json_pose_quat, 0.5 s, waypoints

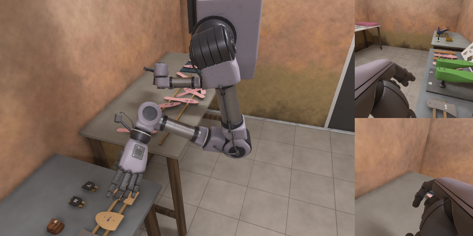R 403 -470 936, 41 -29 -86, -15 -96 25, 29, tips 16 16 109, 24 76 110, 5 43 74, -11 40 66, -27 38 59. L 329 399 1053, 58 21 -79, 27 -96 -5, 96, tips 15 12 123, 26 -105 124, 5 -106 125, -16 -106 122, -40 -102 103. Base. Camera 19 861 1628, 17 -79 -58, -99 -14 -9
{"right": {"position": [0.403, -0.470, 0.936], "rotation": [0.142, 0.964, -0.044, 0.221], "gripper": 0.029, "thumb": [0.016, 0.016, 0.109], "index": [0.024, 0.076, 0.110], "middle": [0.005, 0.043, 0.074], "ring": [-0.011, 0.040, 0.066], "little": [-0.027, 0.038, 0.059]}, "left": {"position": [0.329, 0.399, 1.053], "rotation": [0.071, -0.938, -0.123, -0.317], "gripper": 0.096, "thumb": [0.015, 0.012, 0.123], "index": [0.026, -0.105, 0.124], "middle": [0.005, -0.106, 0.125], "ring": [-0.016, -0.106, 0.122], "little": [-0.040, -0.102, 0.103]}, "base": [0.000, 0.000, 0.000]}

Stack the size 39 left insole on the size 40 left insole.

{"right": {"position": [0.366, -0.367, 0.834], "rotation": [-0.011, 1.000, -0.003, -0.013], "ring": [-0.011, 0.040, 0.065], "little": [-0.027, 0.038, 0.058]}, "left": {"position": [0.328, 0.399, 1.053]}}
